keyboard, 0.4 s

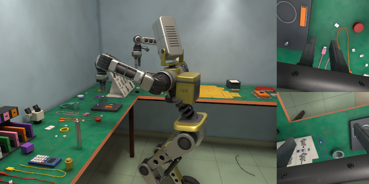R -7 228 1666, 0 100 0, -20 0 -98, 110. L -251 364 1395, 1 100 0, -24 0 -97, 26. Base. Camera 540, 0 26 97, 100 1 0

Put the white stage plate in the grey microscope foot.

R> d1 L> w1 B 5 0 -9.8
